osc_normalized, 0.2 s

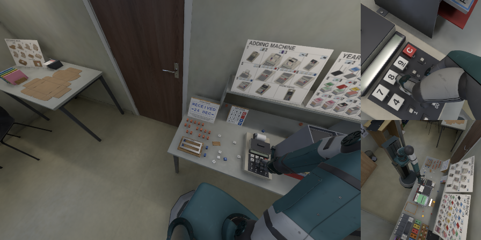R 478 -27 59, 9 56 -82, 27 -81 -52, 0, tips 53 49 115, 20 48 121, 5 37 105. Base. Camera -3 218 851, 46 36 -81, 62 -79 0

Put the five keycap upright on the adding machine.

[0.000, 0.000, -0.010, -0.011, 0.001, 0.027, 1.00, 0.000, 0.000, 0.000, 0.000, 0.000, 0.000, 0.000, 0.000, 0.000, 0.000, 0.000, 0.000]
